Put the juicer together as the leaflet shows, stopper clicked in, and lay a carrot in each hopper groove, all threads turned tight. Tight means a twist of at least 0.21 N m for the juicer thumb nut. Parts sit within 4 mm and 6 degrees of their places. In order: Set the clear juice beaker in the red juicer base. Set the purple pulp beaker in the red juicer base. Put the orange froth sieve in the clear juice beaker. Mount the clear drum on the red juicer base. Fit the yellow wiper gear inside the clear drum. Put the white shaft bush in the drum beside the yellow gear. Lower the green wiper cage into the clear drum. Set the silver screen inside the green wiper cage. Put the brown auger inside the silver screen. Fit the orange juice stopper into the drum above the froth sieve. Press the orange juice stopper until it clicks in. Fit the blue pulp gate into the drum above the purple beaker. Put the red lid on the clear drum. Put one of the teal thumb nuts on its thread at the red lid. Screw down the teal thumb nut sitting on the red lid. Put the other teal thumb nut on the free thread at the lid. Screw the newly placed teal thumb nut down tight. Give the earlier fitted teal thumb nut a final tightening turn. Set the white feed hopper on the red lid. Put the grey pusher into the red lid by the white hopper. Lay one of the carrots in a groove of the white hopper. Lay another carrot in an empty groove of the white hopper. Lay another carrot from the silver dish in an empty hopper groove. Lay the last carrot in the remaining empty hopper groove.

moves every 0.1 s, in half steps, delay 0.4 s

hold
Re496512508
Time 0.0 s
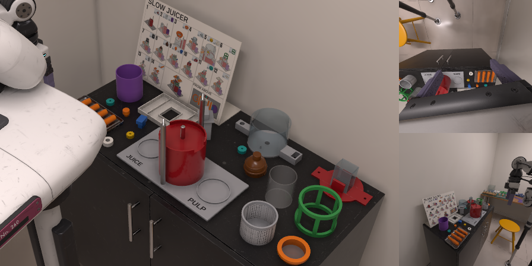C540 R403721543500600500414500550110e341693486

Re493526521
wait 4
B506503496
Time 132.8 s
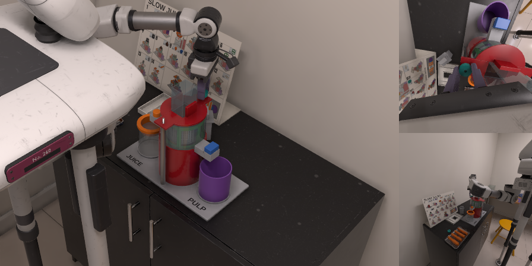C540 R511751584499600500458500409027e423706593

R499502502500622500500e498498499
R499502502500622500500e498498499
R499502502500622500500e498498499
R499502502500622500500
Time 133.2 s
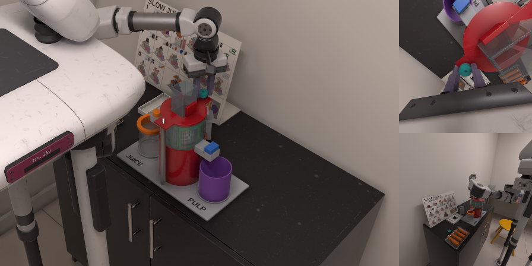C540 R511751584499600501403500475027e423707594

R500502500500622500500e497500500
R500502500500622500500e497500500
R500502500500614500500
R500502500500574500500
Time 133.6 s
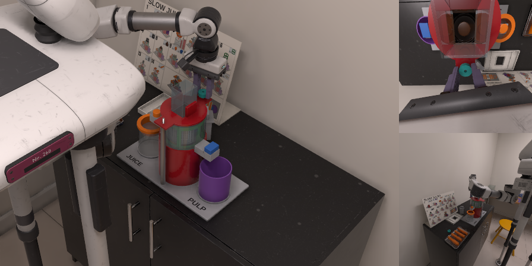C540 R511751584500600500419500559027e422707593

hold
hold
R500500500500500500500
hold
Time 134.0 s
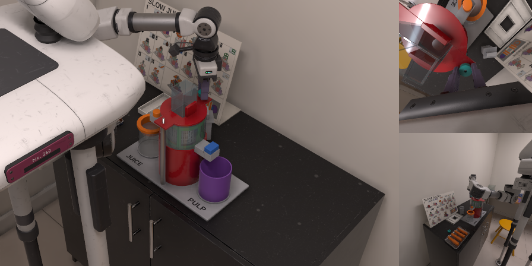C540 R511751584500600500489500599027e423708594

R500500500500500500510
R500500500500500500508
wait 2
R500500500500492500500
R500500500500450500500
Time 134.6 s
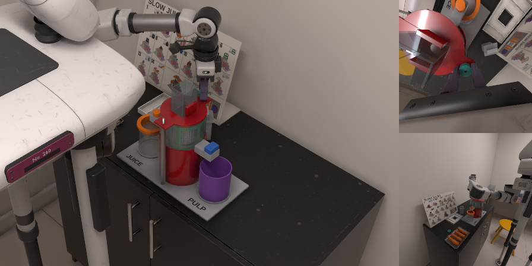C540 R511751584500600500494500600027e423710594

R500500500500406500500
R500500500500382500500
R500500500500378500500e490456487
R499500502500378500500
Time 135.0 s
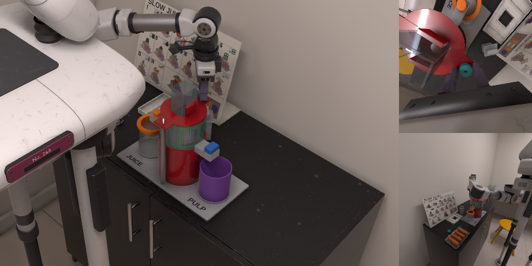C540 R511751584500600500488500599035e423710594

R500500500500378500500
R500500500500378500500
R500500500500378500500e500484494
R499500502500378500500e500494497
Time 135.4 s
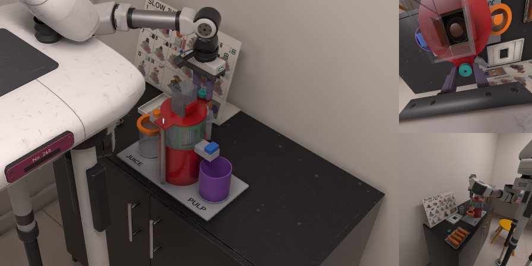C540 R511751584500600500425500566035e422702592

R500500500500378500500e500506503
R500500500500378500500e498496499
R500500500500380500500e500506503
R499500502500378500500e498498499
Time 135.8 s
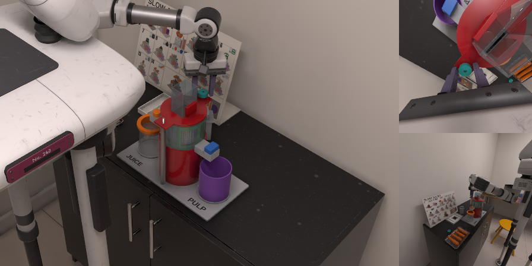C540 R511751584499600501404499473035e421695590

R500500500501378498500e499506502
R500500500501378498500e498498499
R500500500500378500500e500506503
R500500500500378500500e501496498
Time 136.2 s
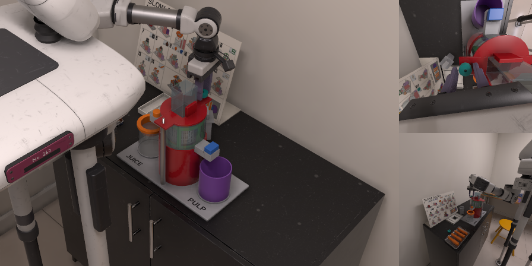C540 R511751584499600500450500413035e421695590

R500500500500378500500e502504501
R500500500500378500500e498496499
R500500500500378500500e500506503
R500500500500378500500e498498499
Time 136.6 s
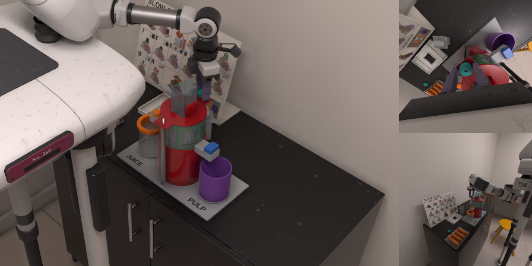C540 R511751584499600500536501407035e421695590

R500500500500378500500e499506502
R500500500500378500500e498498499
R501500498500378500500e499504502
R500500500500378500500
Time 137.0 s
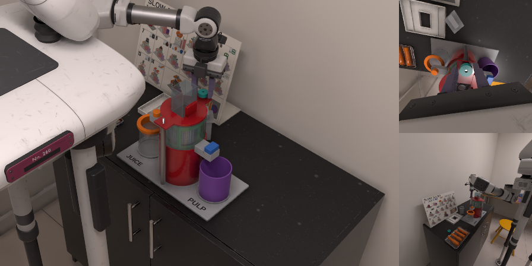C540 R511751584499600500598501479035e421696590

R500500500500388500487e499472489
R500500500500428500500
R501500498500472500500
R500500500
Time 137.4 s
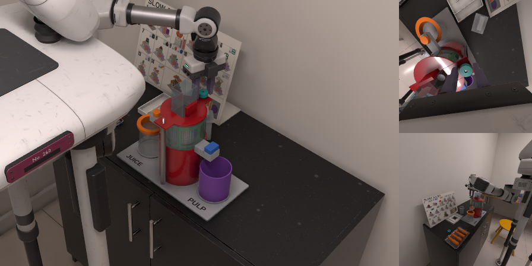C540 R511751584500600500578500563035e421696590

hold
hold
R500500500500508500500
R500500500500550500500
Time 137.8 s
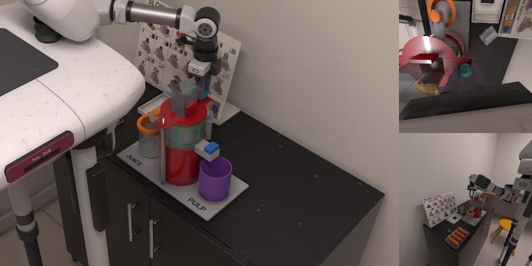C540 R511751584500600500544500590027e421692588

R500500500500594500500
R498500499500616500500e503548518
R498500499500620500500
R498500499500622500500
R498500499500622500500
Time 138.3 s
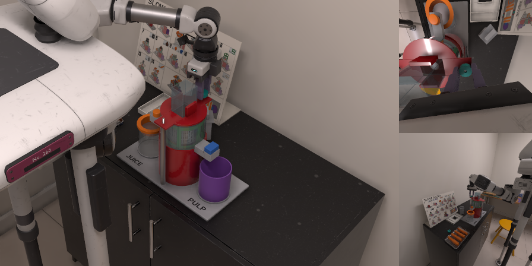C540 R511751584500600500557500582027e421693589

R498500499500622500500
R498500499500622500500e503510503
R497500500500622500500
R497500500500622500500e497492497
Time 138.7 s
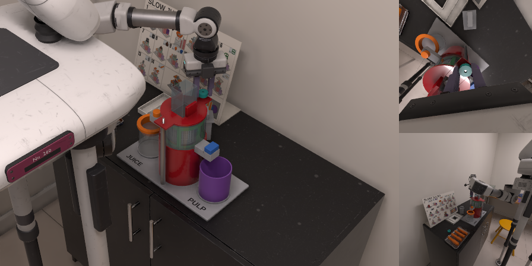C540 R511751584499600500599501511027e422702592

R497500500500622500500
R497500500500622500500e500502500
R497500500500622500500e497494497
R497500500500622500500
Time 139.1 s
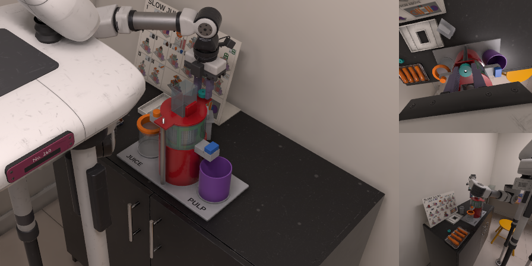C540 R511751584499600500571501430027e423707594

R497500500502622501500e497500500
R499500502502622501500e498494499
R499500502500622500500
R499500502500622500500e498496499
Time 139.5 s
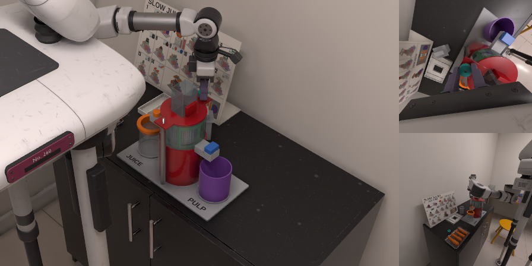C540 R511751584499600500490500400027e423706593

R499500502500622500500
R499500502500622500500e498496499
R499500502500622500500e498496499
R499500502501622498500e498498499
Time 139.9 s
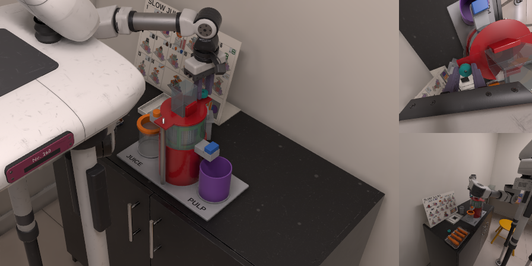C540 R511751584500600500417500445027e423708594

R499500502501622498500e497494497
R502500501500622500500
R500500500500622500500
R500500500501614498500
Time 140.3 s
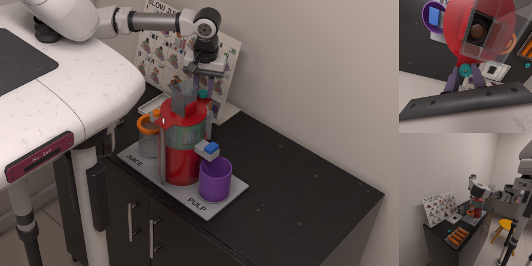C540 R511751584499600500402500519027e423707594

R500500500501572498500
R500500500500528500500
hold
hold
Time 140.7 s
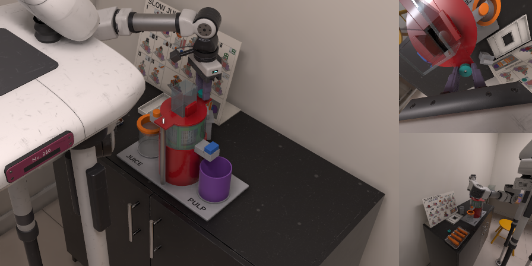C540 R511751584499600500462500593027e423709594

R500500500500500500510
R500500500500500500508
hold
hold
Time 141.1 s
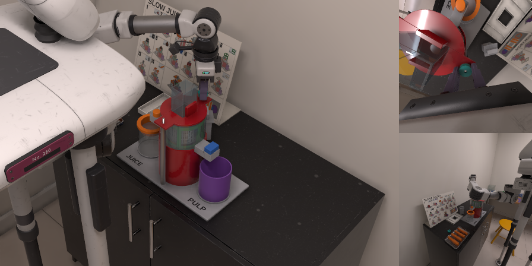C540 R511751584500600500494500600027e424712595

R500500500500492500500
R500500500500450500500
R500500500500406500500e491468492
R500500500500384500500
R500498500500378500500
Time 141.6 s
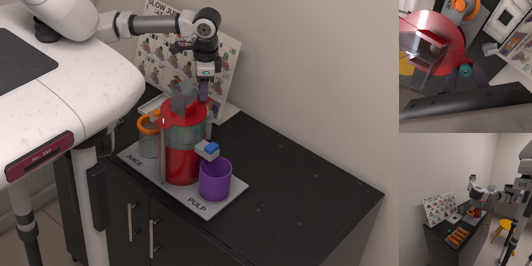C540 R511751584500600500494500600035e424712595

R500500500500378500500
R500500500500378500500
R500500500500378500500
R500498500500378500500
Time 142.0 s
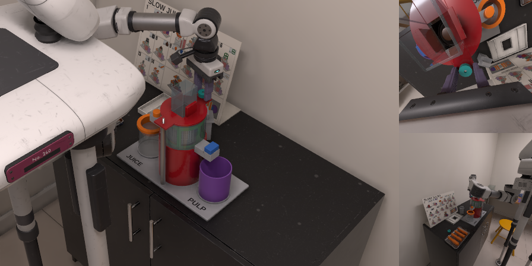C540 R511751584500600500433499574035e423707594

R500500503501378498500e497480492
R499500502501378498500e497488495
R500500500498378499500e499504502
R500498500500378500500e500498500
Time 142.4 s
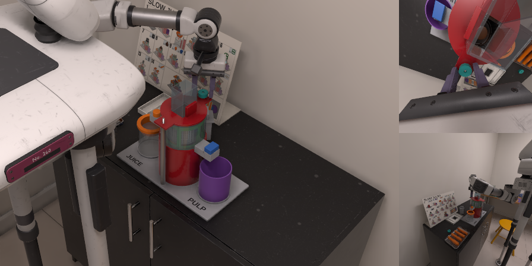C540 R511751584499600501400499506035e422699591

R500500500500378500500e500508503
R500500500500378500500
R500500500500378500500e500500500
R500500500500378500500e500498500
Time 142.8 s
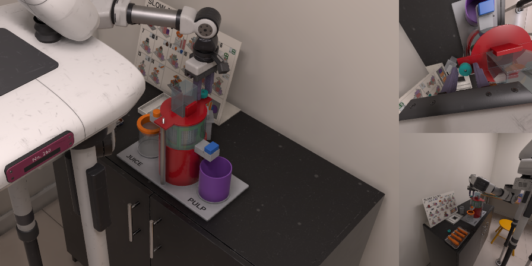C540 R511751584499600500441500419035e421695590

R500502500500378500500e500508503
R499500502500378500500e498498499
R500500500500378500500e499506502
R500498500500378500500e498496499
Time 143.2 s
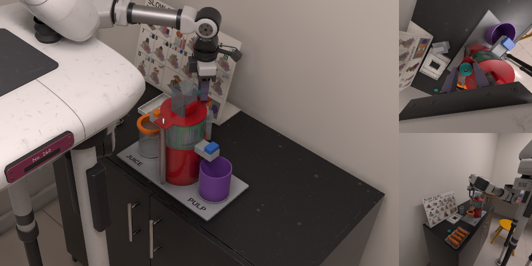C540 R511751584499600500525500403035e421695590

R501500498500380500500e499504502
R500500500500378500500e498496499
R498500499500378500500e499506502
R500500500500378500500e498498499
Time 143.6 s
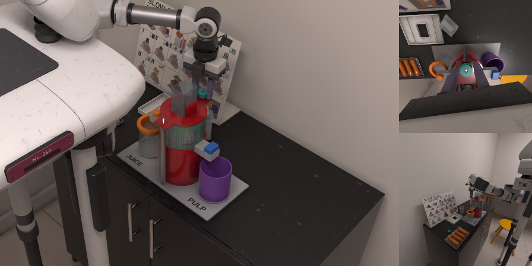C540 R511751584499600500591501458035e421695590

R500500500500378500500
R500500500500386500487
R501500498500428500500
R501500498500472500500
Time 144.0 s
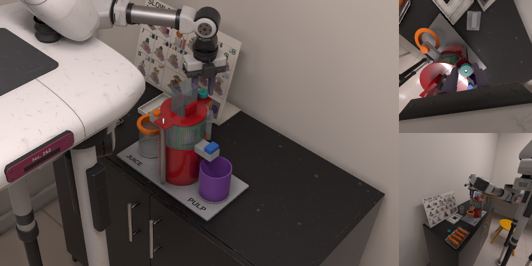C540 R511751584500600500590500544035e421695590

hold
hold
hold
R500500500499510502500e500512506
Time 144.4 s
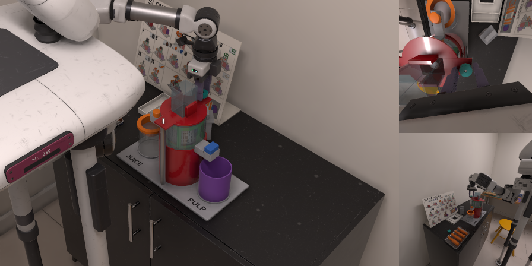C540 R511751584500600500545500589035e420689587

R500500500499550502500
R498500499500594500500
R498500499500616500500
R498500499500622500500
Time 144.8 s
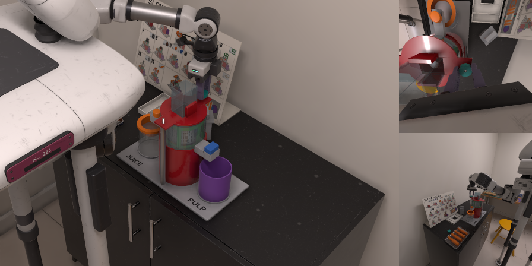C540 R511751584500600500544500590027e421689587

R498500499500622500500
R497500500500622500500e507548516
R497500500500622500500
R497500500500622500500
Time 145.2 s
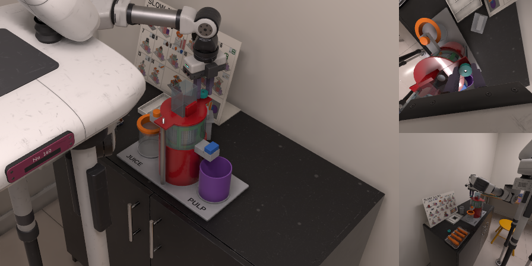C540 R511751584500600500585500552027e421696590

R497500500500622500500e502506501
R497500500500622500500
R497500500500622500500e498488496
R497500500500622500500
